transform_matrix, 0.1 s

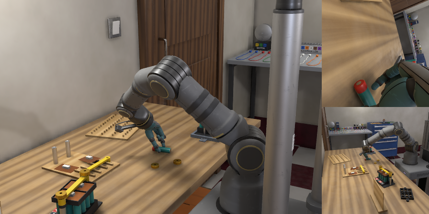R 437 -192 18, -39 -7 -92, 18 -98 0, 21, tips 13 16 105, 13 62 105, 5 37 62. Base. Camera -256 895 573, 51 -81 -30, -85 -53 -3
matrix: 0.904 0.178 -0.388 0.437 0.163 -0.984 -0.073 -0.192 -0.395 0.003 -0.919 0.018; gripper: 0.021; thumb: 0.013 0.016 0.105; index: 0.013 0.062 0.105; middle: 0.005 0.037 0.062
base: 0.000 0.000 0.000

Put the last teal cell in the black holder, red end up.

matrix: 0.825 0.187 -0.533 0.447 0.155 -0.982 -0.106 -0.191 -0.543 0.005 -0.840 0.016
